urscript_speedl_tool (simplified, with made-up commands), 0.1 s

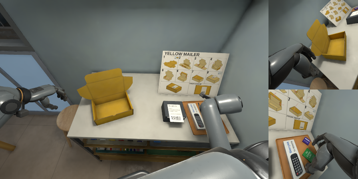R 423 567 321, -1 100 0, 79 0 61, 45, tips 17 5 121, 27 88 123, 6 44 75, -13 40 67. L -359 472 314, 6 99 9, -45 11 -89, 34, tips 17 -22 124, 26 -72 125, 6 -72 125, -15 -72 121. Base. Head -17 50. Camera 692, 0 77 64, 100 0 0

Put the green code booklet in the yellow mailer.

right: speedl(in_tool([-0.115, 0.111, 0.129, 0.03, 0.02, 0.33]), a=5)
right: rq_move(136)
right: set_thumb([0.000, 0.000, 0.000])
right: set_index([0.000, 0.000, 0.000])
right: set_middle([0.000, 0.000, 0.000])
right: set_ring([0.000, 0.000, 0.000])
left: speedl(in_tool([0.000, 0.000, 0.000, 0.00, 0.00, 0.00]), a=5)
left: rq_move(166)
left: set_thumb([0.000, 0.000, 0.000])
left: set_index([0.000, 0.000, 0.000])
left: set_middle([0.000, 0.000, 0.000])
left: set_ring([0.000, 0.000, 0.000])
set_base([0.000, 0.000, 0.00])
set_head([0.00, 0.00])
